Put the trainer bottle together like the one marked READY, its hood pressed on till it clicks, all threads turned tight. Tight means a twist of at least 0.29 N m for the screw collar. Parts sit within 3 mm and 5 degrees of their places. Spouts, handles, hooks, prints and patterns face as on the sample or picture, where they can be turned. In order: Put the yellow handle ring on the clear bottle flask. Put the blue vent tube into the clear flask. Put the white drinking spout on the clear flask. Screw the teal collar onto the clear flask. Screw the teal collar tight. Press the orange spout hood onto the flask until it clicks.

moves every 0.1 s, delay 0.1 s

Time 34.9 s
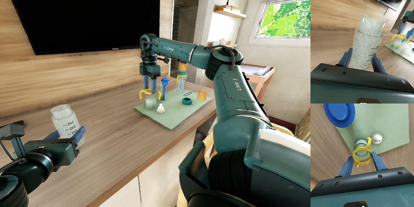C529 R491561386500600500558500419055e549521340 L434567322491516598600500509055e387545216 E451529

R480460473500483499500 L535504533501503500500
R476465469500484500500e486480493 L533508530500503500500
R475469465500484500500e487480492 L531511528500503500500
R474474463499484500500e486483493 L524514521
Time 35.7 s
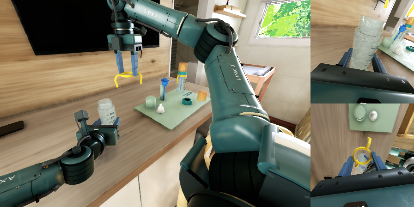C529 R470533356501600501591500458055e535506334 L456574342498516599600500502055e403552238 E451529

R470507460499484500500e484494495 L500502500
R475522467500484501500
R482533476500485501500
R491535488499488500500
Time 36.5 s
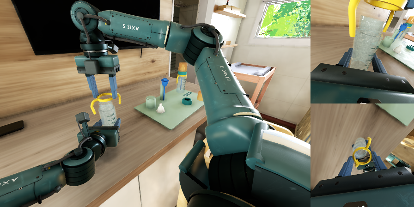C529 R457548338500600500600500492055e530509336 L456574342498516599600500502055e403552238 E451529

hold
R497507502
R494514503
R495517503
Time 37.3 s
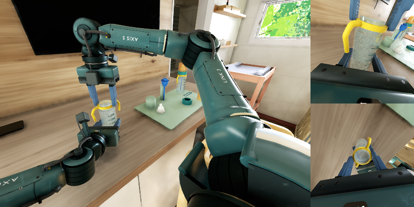C529 R455557339500600500600500492055e529513338 L456574342498516599600500502055e403552238 E451529

hold
hold
R499503500500500500515
hold
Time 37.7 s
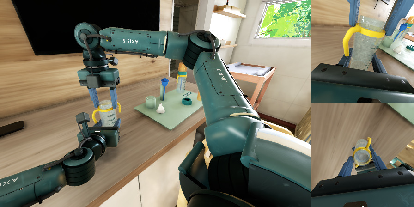C529 R455558339500600500600500492055e530512338 L456575342498516599600500502055e403552238 E451529

hold
hold
R500490501
R500475501
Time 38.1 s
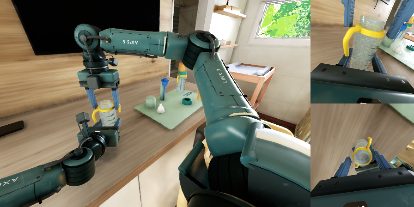C529 R455559339500600500600500492070e530512338 L456575342498516599600500502055e403552238 E451529

R507466508500500500467
R519468521
R529476533
R534484539e522503501
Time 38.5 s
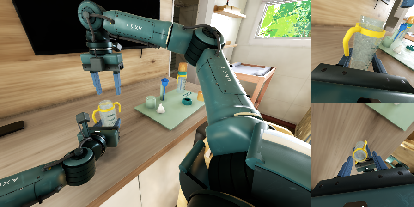C529 R462545347500600500600500492048e533510337 L456575342498516599600500502055e403552238 E451529

R535491540e522505501
R536494541e520507502
R536497541e518508502
R536498541
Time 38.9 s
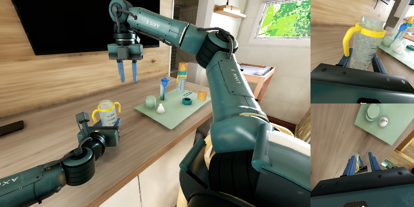C529 R477542364500600500600500492037e542513337 L456574342498516599600500502055e403552238 E451529

R536499542
R536501542
R536503541
R537503541
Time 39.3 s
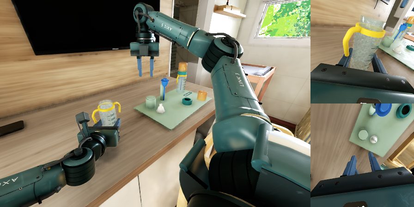C529 R493542382500600500600500492037e546516338 L456574342498516599600500502055e403552238 E451529

R536504541
R534505540e493500501
R530506535501500500500e491498501
R523507528
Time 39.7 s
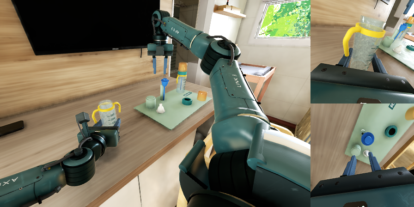C529 R508543398500600499600500492037e544517339 L456574342498516599600500502055e403552238 E451529

R515506519
hold
R501500502
hold
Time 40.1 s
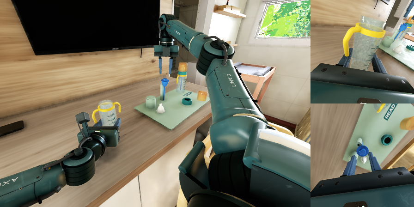C529 R512545403500600500600500492037e542517340 L456574342498516599600500502055e403552238 E451529

hold
R500512500
R500522500
R501521500
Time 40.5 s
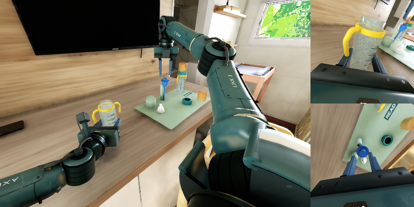C529 R512548403500600500600500492037e543518340 L456574342498516599600500502055e403552238 E451529

R500513500
R500506500
hold
hold
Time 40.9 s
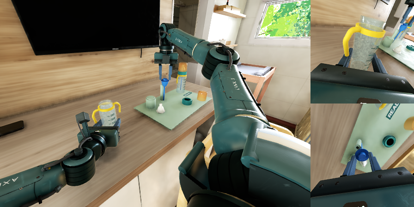C529 R512553403500600500600500492037e547521340 L456574342498516599600500502055e403552238 E451529

R499500500500500500479
hold
hold
hold
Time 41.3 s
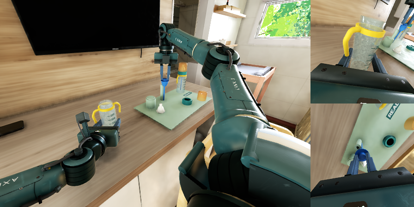C529 R512553403500600500600500492021e547521340 L456574342498516599600500502055e403552238 E451529

R500497500
R500483500
R497468497
R487462486
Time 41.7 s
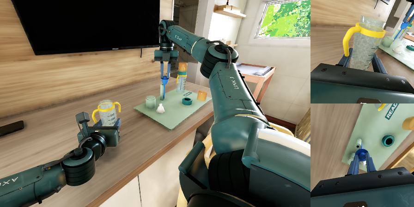C529 R512548402500600500600500492020e545520340 L456574342498516599600500502055e403552238 E451529

R476463474
R469468466e497482491
R466474462e498480490
R465479461499500500500e498481490
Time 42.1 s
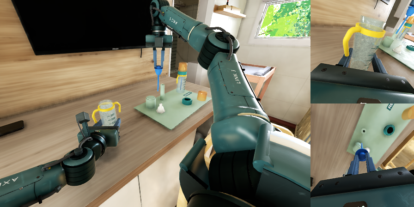C529 R501533391500600501600500492020e541512337 L456574342498516599600500502055e403552238 E451529

R464482460e495483491
R464484460e492485491
R463485459e488486492
R463486459e485487492
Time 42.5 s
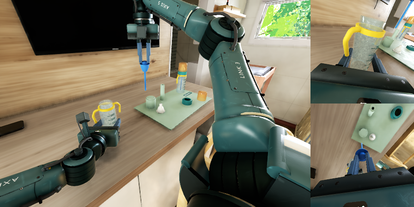C529 R486526374500600501600500492020e540505333 L456574342498516599600500502055e403552238 E451529

R463488459e483487492
R463489459e480487491
R462489458e478487490
R463491459e476488489
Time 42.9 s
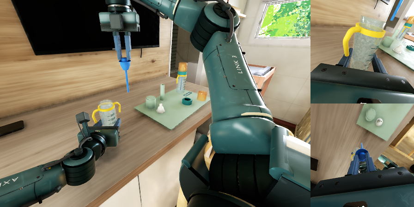C529 R470520356500600501600500492020e532499329 L456574342498516599600500502055e403552238 E451529

R464494461e476489488
R471499469
R481504479
R491504490499500500500
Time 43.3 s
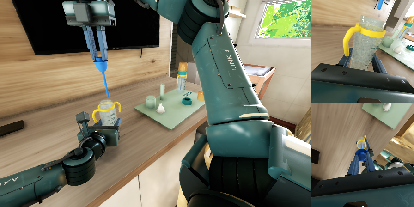C529 R456518341500600501600500492020e523495325 L456574342498516599600500502055e403552238 E451529

hold
hold
hold
hold
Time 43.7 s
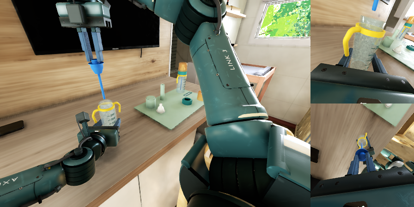C529 R455519339500600500600500492020e522495324 L456574342498516599600500502055e403552238 E451529

R500518501
R500537501
R501550501e515514515
R500552500e514514514
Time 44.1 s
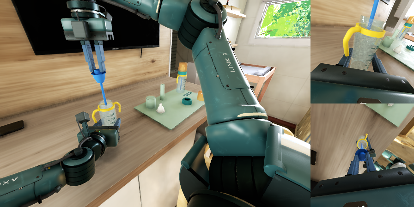C529 R455532339500600500600500492020e526499328 L456574342498516599600500502055e403552238 E451529

R500545500
R500536500
R500526500
R500518501
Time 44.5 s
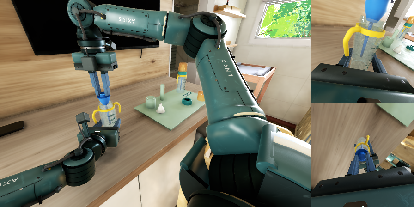C529 R455547339500600500600500492020e529503332 L456575342498516599600500502055e403552238 E451529

R500513500
R500510500
R500506500
hold
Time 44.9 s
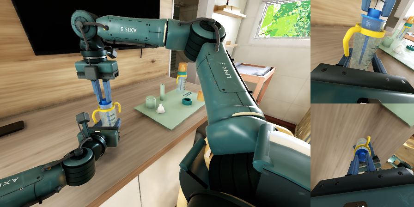C529 R455552339500600500600500492020e529506334 L456575342498516599600500502055e403552238 E451529

hold
R500504501500500500517
hold
hold
hold
